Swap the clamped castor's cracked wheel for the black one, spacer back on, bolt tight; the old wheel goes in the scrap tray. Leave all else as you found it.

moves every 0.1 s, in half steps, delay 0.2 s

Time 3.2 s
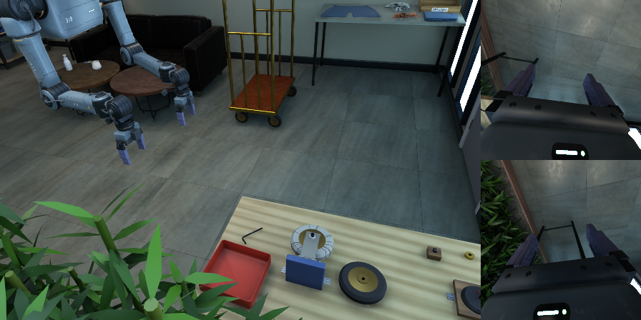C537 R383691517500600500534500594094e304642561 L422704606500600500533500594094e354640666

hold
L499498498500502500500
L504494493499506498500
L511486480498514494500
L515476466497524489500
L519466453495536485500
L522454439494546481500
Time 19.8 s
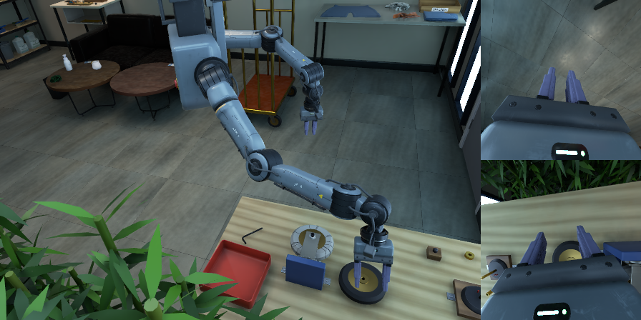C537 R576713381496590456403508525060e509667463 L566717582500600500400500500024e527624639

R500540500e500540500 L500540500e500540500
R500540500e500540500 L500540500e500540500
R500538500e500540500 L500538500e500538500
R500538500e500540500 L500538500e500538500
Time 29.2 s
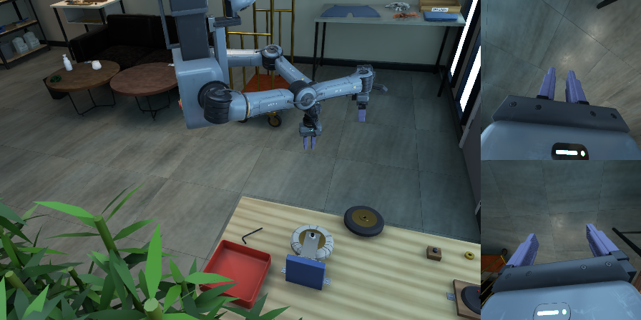C537 R630708603513599511476514404094e550653554 L566738581500600500400500500024e527646639

hold
hold
hold
R495496512500496500500e499484504
R494492521500494500500e498474509
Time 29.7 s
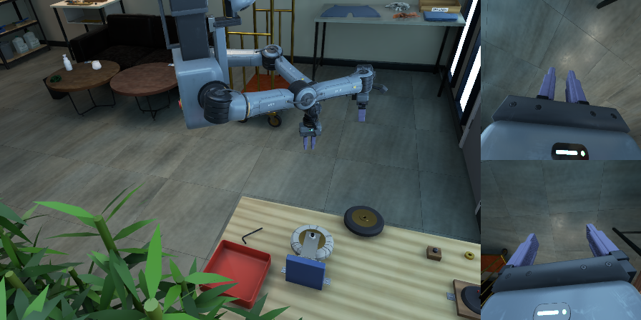C537 R630707603513599511476514404094e550653554 L566738581500600500400500500024e527646639

R496494516
hold
hold
hold
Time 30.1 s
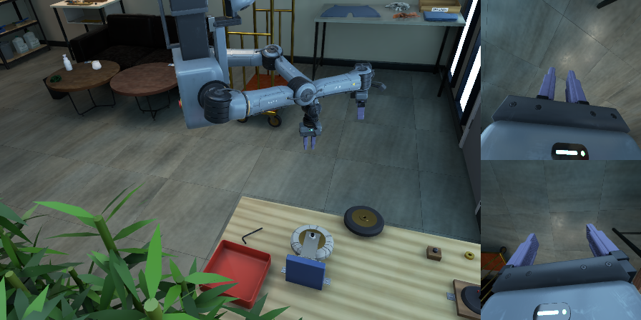C537 R629706606513599511478514403094e550650555 L566738582500600500400500500024e527646639

hold
Re502480501
R500500500e501468504
Re499468504
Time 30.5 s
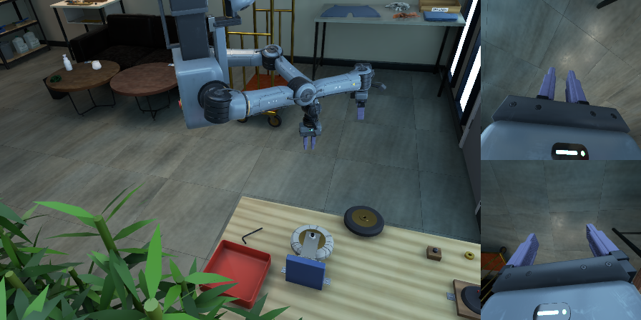C537 R629706606513599511478514403094e550650555 L566738581500600500400500500024e527646639

hold
hold
R500500500
hold
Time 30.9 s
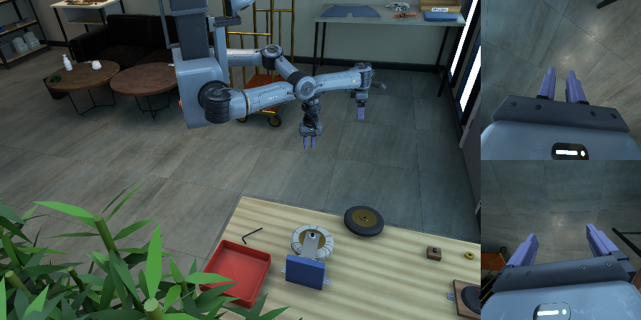C537 R629706606513598511478514403094e550644556 L566738581500600500400500500024e527645639

hold
R498500501 L498500501
R498500501 L498500501 B500500498
B500500491
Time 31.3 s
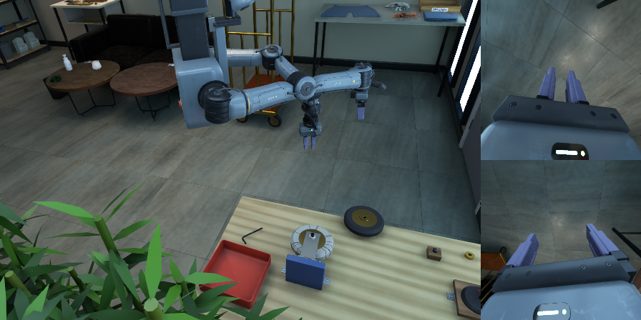C537 R629706606513599511478514403094e549644556 L566738581500600500400500500024e527646639

B500499482
B499499473
B499498464
B499498455
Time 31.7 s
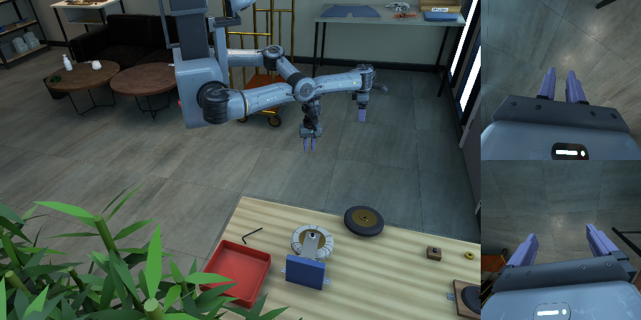C537 R630706599513598511474514404094e549644553 L566738577500600500400500504024e529646637

B499497448
B498497442
B498497436
B498496430
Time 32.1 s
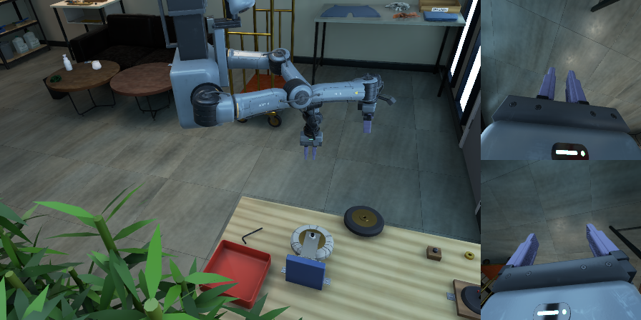C537 R630706572515598509461514409094e544644539 L564738559500600500402500518024e535646624

B499496426
B499496423
B499495421
B499495420
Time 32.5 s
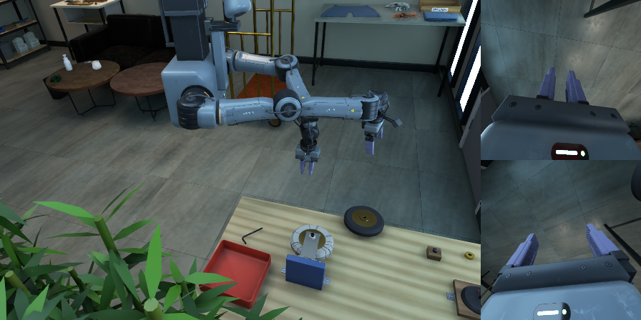C537 R623706530517598505442514420094e532644518 L555738532500600500408500539024e541646603

B500495419
B500495421
B500495423
B499495426
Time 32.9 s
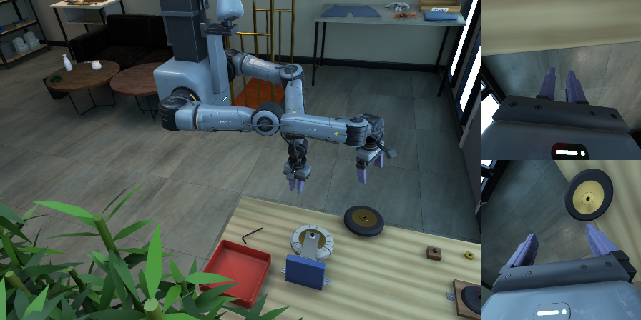C537 R605706486517598501424514436094e514644496 L540738505500600500420500560024e544646577

B499496430
B500496435
B500496442
B500497448
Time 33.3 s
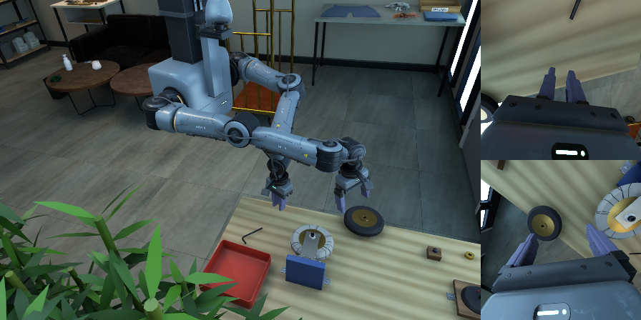C537 R579706451517598497412514455094e493644481 L520738484500600500436500576024e540646553

B499498455
B499499463
B499500472
B500500481
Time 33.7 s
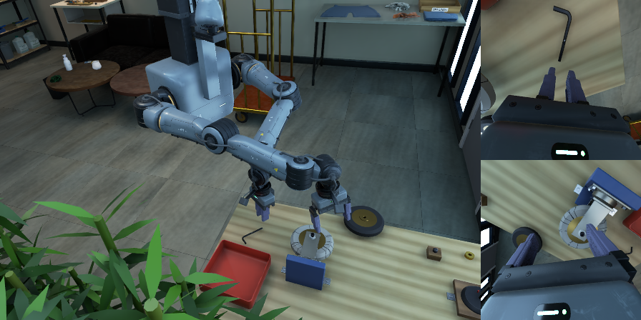C537 R558706431517598495406514468094e476644473 L504738472500600500448500585024e534646536

B500500490
hold
hold
hold
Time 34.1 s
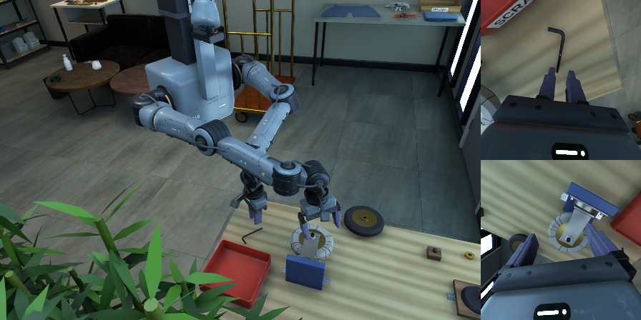C537 R551706426516598494405514473094e469644472 L499738469500600500452500588024e531646531

hold
hold
L502512499
L501526498e492504494
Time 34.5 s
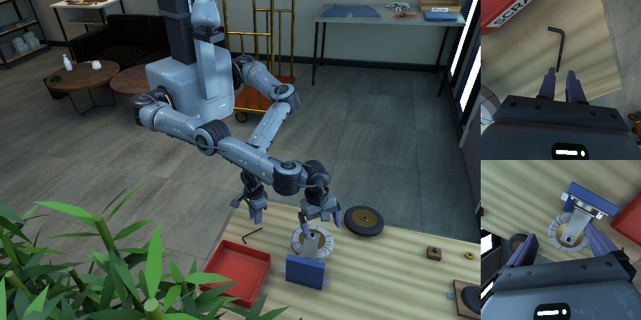C537 R551706426516599494405514473094e469644472 L499738470500600500452500588024e531646531

L503540497e488504493
L503548495
L503548497
L504538499
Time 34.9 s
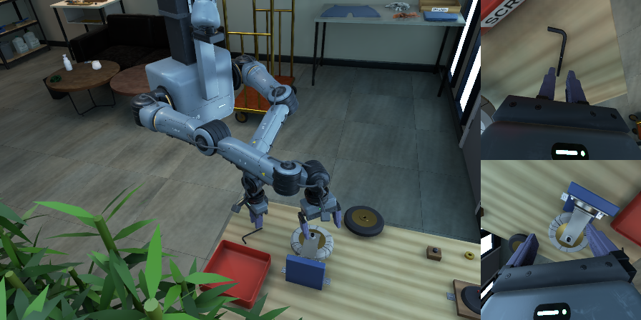C537 R551706426516599494405514473094e469644472 L500745469500600500452500588024e530646530

L501524498
L500514500
L500508500
hold
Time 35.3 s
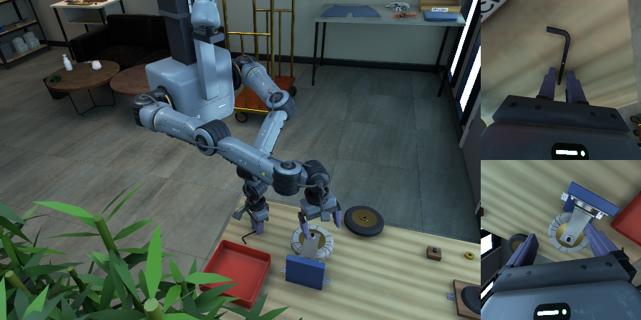C537 R551706426516599494405514473094e469644472 L500752469500600500452500588024e528651530

hold
L500502500500500500476
hold
hold
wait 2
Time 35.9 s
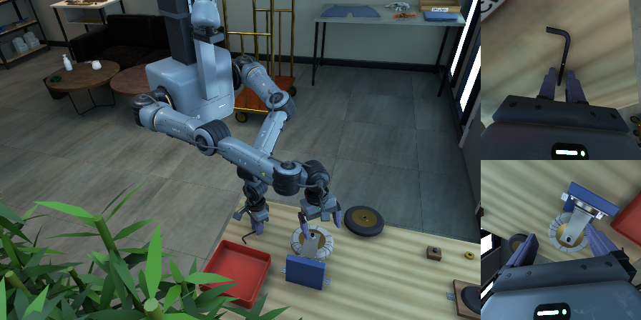C537 R551706426516599494405514473094e469644472 L500752468500600500452500588017e528652530

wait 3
L500496500
L500488500
L500472500501496504500
L500460500502494508500
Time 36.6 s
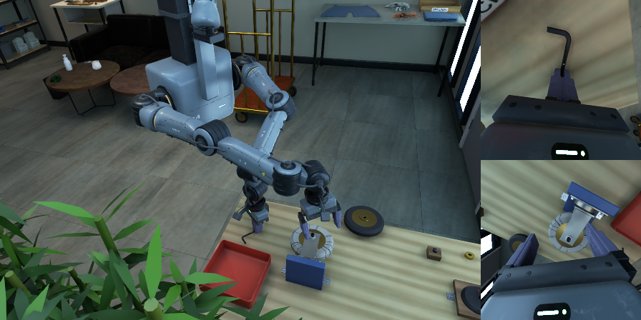C537 R551706426516599494405514473094e469644472 L500752469500600500452500588005e528652530

L498456501502490514500
L496454501504484520500
L498456501506480525500
L498460501504478528500
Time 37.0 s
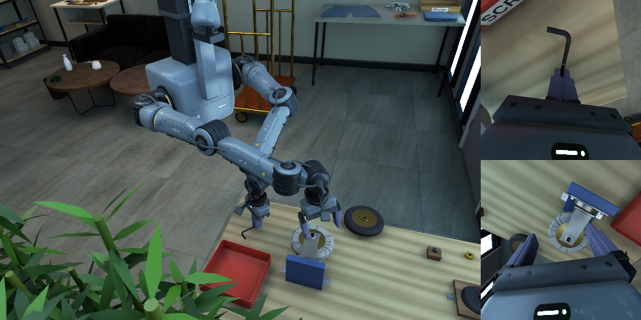C537 R551706426516598494405514473094e469644472 L500745469494600501448496586005e531648531

L502462499504478528500
L504464499504478528500
L508466498505478530500
L510466497505478530500
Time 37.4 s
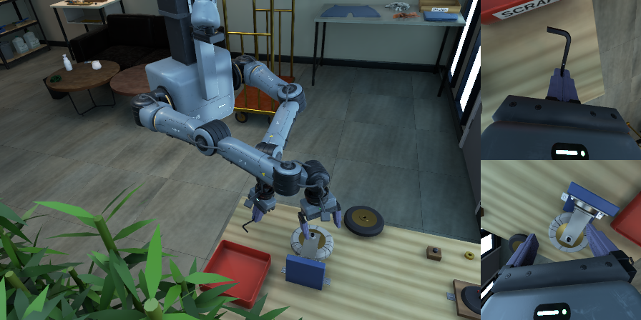C537 R551706426516598494405514473094e469644472 L500735469475597502438482576005e539647535

L513466494506478527500
L515470494506478527500
L515472494504478528500
L519472492504478528500
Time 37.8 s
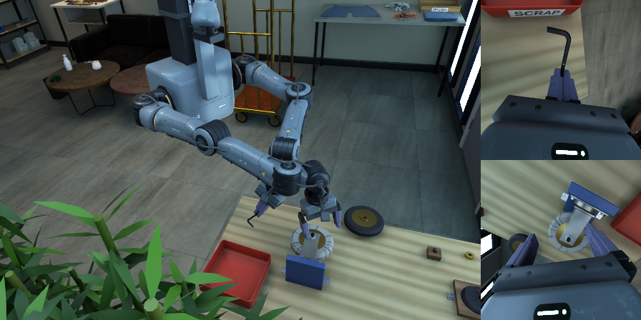C537 R551706426516598494405514473094e469644472 L502729468456590500432467565005e546649540

L521474492504478528500
L521476492505478530500
L524478491505478530500
L524480489504478528500
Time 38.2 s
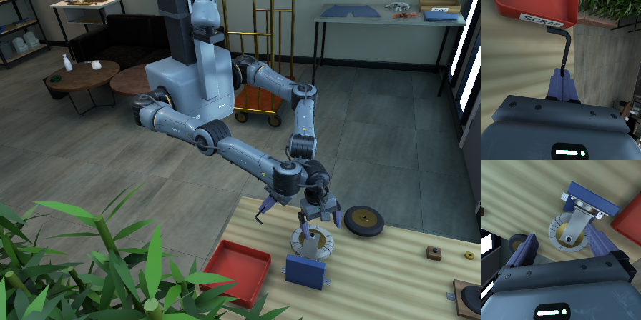C537 R551706426516598494405514473094e469644472 L506722466437577493431448550005e552653545

L526480488504478528500
L528482488504478528500
L528484488506478527500
L528484488506478527500
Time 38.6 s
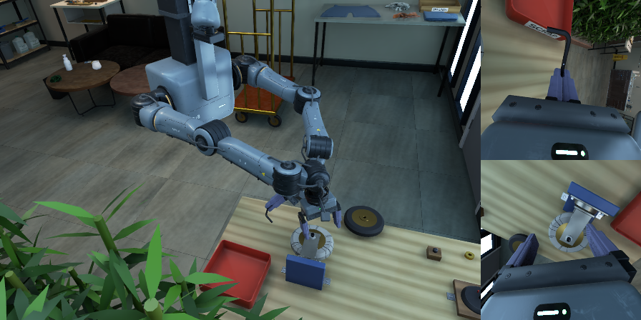C537 R551706426516598494405514473094e469644472 L511717464424562484437432537005e556658549

L528486488504478528500
L529488485504478528500
L529492485504478528500
L529492485504478528500
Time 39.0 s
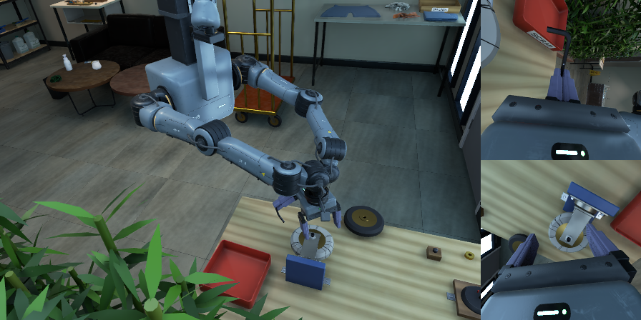C537 R551706426516598494405514473094e469644472 L517713461416546473447418524005e558664553

L529494485504478528500
L528494483504478528500
L528496483505478530500
L529498485505478530500
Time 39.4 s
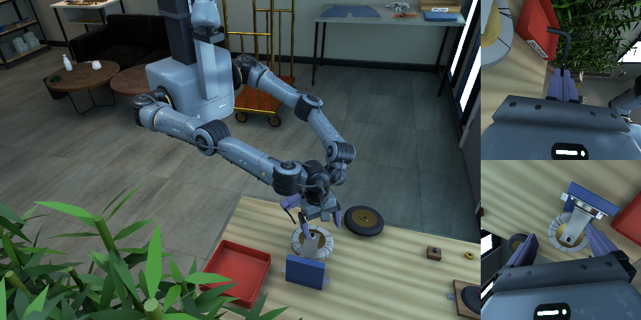C537 R551706426516598494405514473094e469644472 L524712458413529460463408513005e558670556

L527502486504476528500
L525504484506478525500
L523504485505480524500
L519502486502482522500
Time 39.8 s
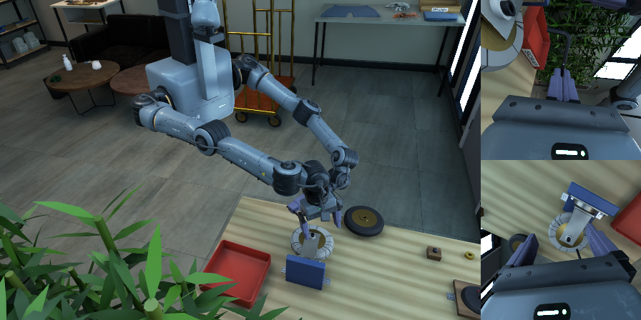C537 R551706426516598494405514473094e469644472 L530711454417512446483402505005e557679560

L514502492503488516500
L507502496501492510500
L503500497
hold
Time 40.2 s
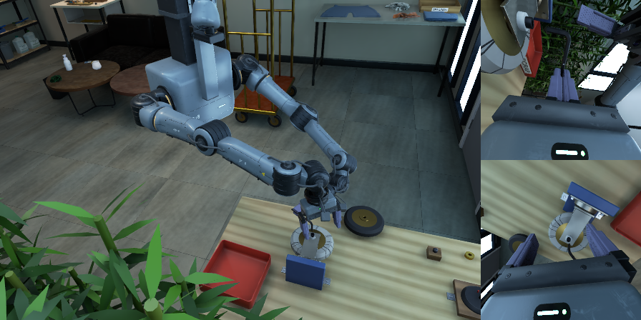C537 R551706426516599494405514473094e469644472 L534712452423501436498400500005e555686563

hold
hold
hold
hold
L498498499
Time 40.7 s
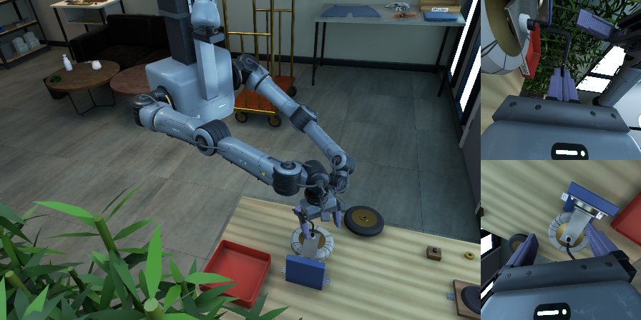C537 R551706426516599494405514473094e469644472 L535712451424500435500400500005e555687564

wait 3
L501502502
L501506502
L502514499
L502516499e491492484
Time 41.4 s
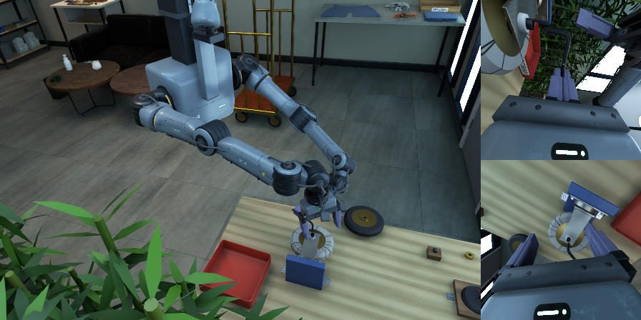C537 R551706426516599494405514473094e469644472 L534712451424500435500400500005e555687564

L502514499e494494485
L502510499
hold
hold
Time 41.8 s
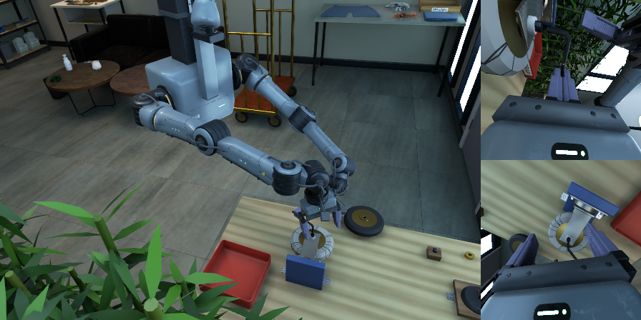C537 R551706426516598494405514473094e469644472 L535715451424500435500400500005e554686562

L500500500
hold
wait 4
L500504500
L500508500
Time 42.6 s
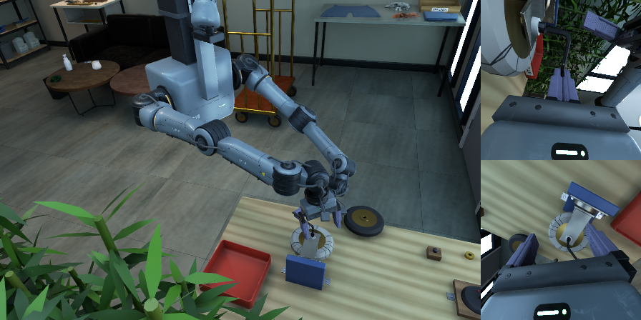C537 R551706426516599494405514473094e469644472 L535716451424500435500400500005e553686561

L498508501
L498506501
hold
hold
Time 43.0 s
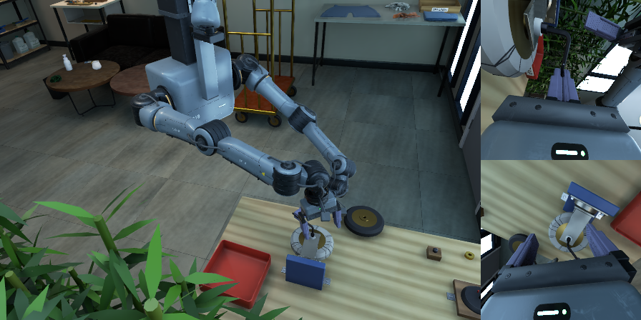C537 R551706426516598494405514473094e469644472 L535717451424499435500400501005e553686561

hold
R501502502500504500460 L501504502
R503504503502508499460e500514500 L500506500
R506506505504514499460e500528500 L498506499502498501500
R506510505504522499500e501534502 L495502497501494502500
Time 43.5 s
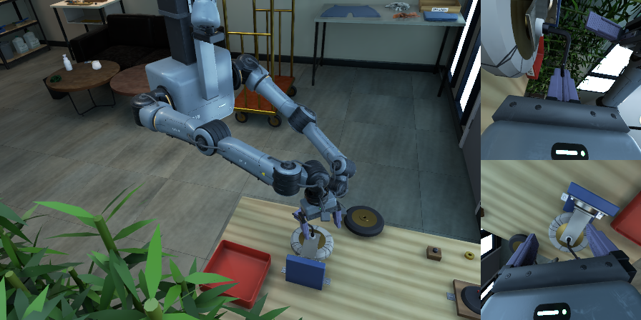C537 R551706426516598494404514474094e469644472 L535717451424500435500400501005e553686561

R508510506504528499460e504536507 L493502496500488500500
R508512506506532498460e502540508 L489502493502482499500
R509514508506534498460e503538510 L489502491501480502500
R508512506506534498460e503526510 L491502490501478502500
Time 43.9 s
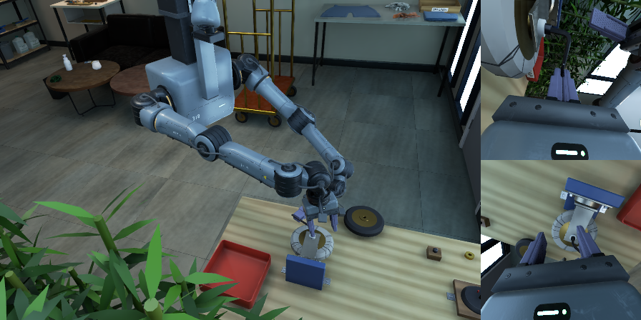C537 R553708427516599494402515490054e469651472 L534718450428500431500400501005e552691565

R510512505506534498460e503518510 L490502488500474500500
R510512505505534496466e504512507 L489502484501470502500
R511512507503534497500e504508507 L489502483501468502500
R510512505504532499500e505508509 L490502482501468502500
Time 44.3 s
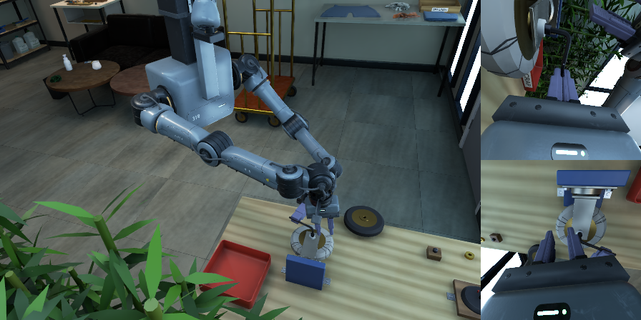C537 R555711428516599495403517516020e470657474 L532718448441500419499400501005e547704575

R510512505506530498500e505508509 L490502482501468502500
R508510506506526498500 L492502479501466502500
R505506503502518499500 L494500479501466502500
R502504501500510500500 L494500481501468502500
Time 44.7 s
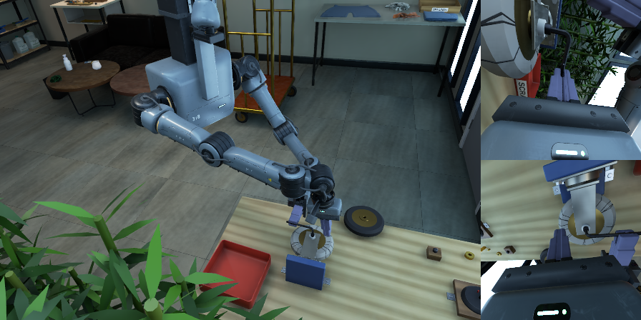C537 R557713430516599494410517540000e471659476 L530718444463499407499400501005e536715582

L496500480501468502500
L497500482501470502500
R498500501500500500500 L498502488501478502500
L498502492501486502500
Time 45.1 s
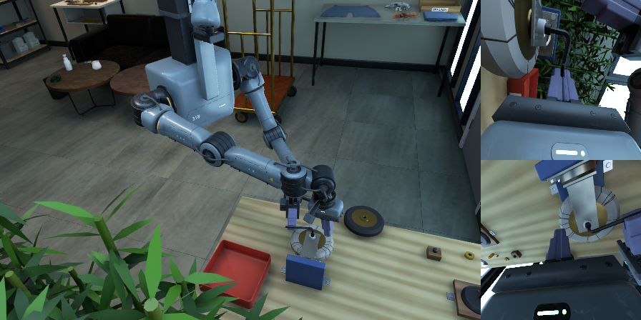C537 R558714430516599494414517549000e472659477 L529718440488499401499400501005e523722583

hold
hold
R500500500
hold
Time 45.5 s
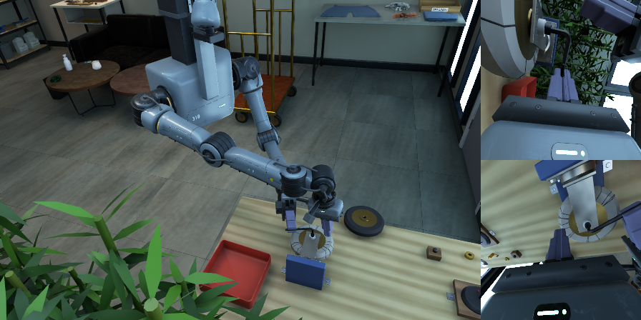C537 R558714430516599494414517549000e472660477 L529718438500499400500400501005e517723582

L498502501501500502523
hold
hold
hold
hold
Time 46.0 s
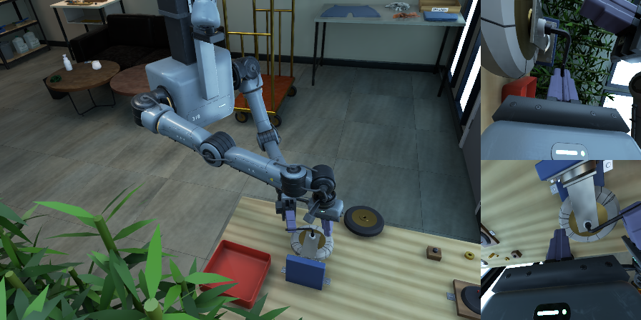C537 R558714430516598494414517549000e472659477 L529718438500499400500400501005e517723582

hold
R501500504 L502498501
R497506520 L502498512
R492512538 L500500527
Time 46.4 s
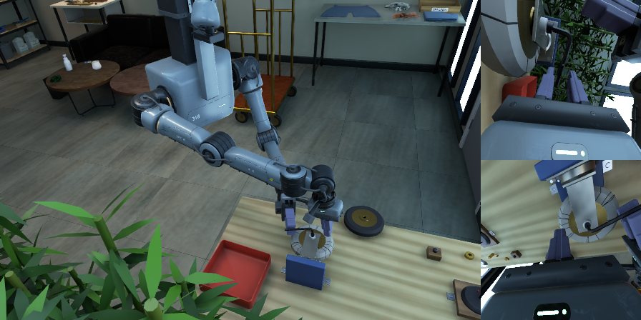C537 R558714430516599494414517549000e472659477 L529718438500500400500400500028e517723582

R492520550 L498502551e491516547
R495522554 L498502570
R492520548 L498500576
R486516538 L500500571
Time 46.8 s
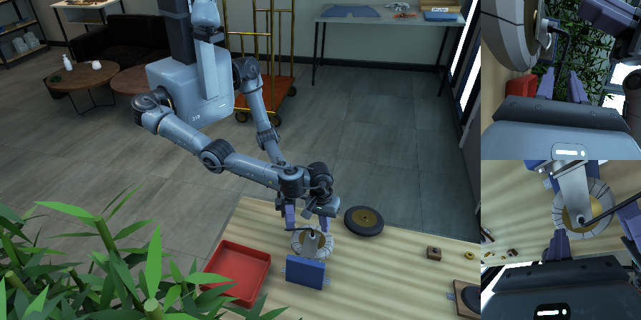C537 R557716437516598494414517549000e471670480 L529718444500500400501400500028e516725588

R487510525 L501500552
R488508514 L499500532499500498500
L500498513
hold
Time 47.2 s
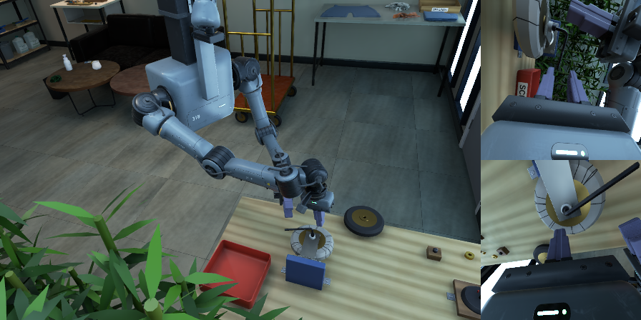C537 R554720446516598494414517549000e470681486 L529718459500500400501400500028e516728602

hold
R500500500
hold
hold
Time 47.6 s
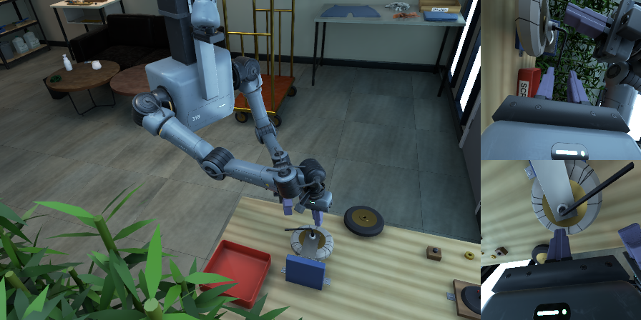C537 R553720446516598494414517549000e469682487 L529718460500500400500400500028e516728604

R498500501
hold
R498500501
hold
hold
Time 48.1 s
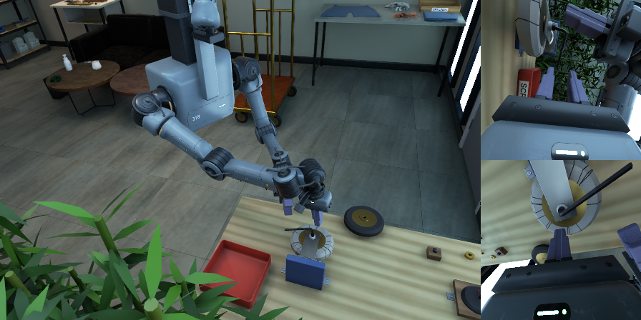C537 R553720447516598494414517549000e469682487 L529718460500500400500400500028e516728604

hold
R476500509 L504504505500500500532
R450500515 L509510508
R433502499 L513520515
R431502471 L520528517
R449500440 L527536515
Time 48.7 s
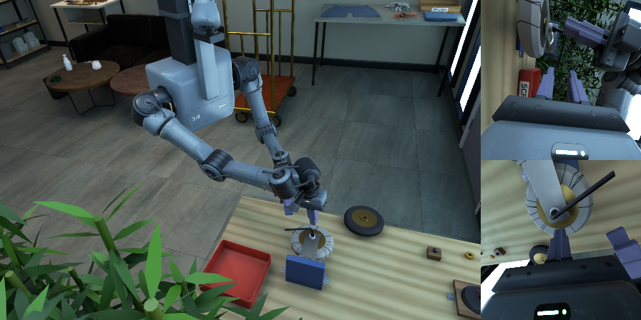C537 R548720448516598494414517549000e468688492 L530719461500500400500400500028e516728605

R480498425 L530542510
R517498424500500500500 L532544501
R546498438e494430423 L533540490
R567498467 L528534483
